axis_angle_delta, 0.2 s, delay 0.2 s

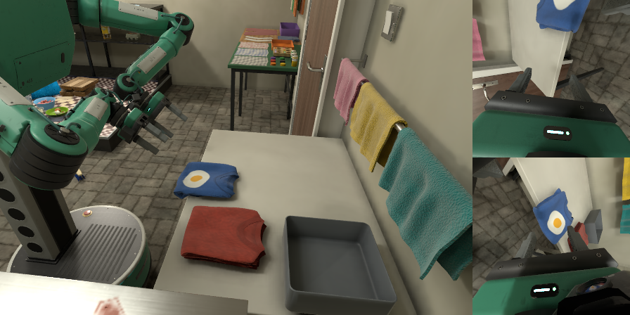R 466 -42 110, 80 -3 -60, 58 -24 78, 66. L 486 86 111, 77 0 -63, -63 0 -77, 80. Base. Camera 777 -779 571, -7 83 -55, 99 10 3

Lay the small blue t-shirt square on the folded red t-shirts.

right position: -0.1 0.8 -1.1; rotation: -0.76 -0.07 0.65 9.9
left position: -1.1 0.2 -0.9; rotation: 0.04 -1.00 0.01 3.5
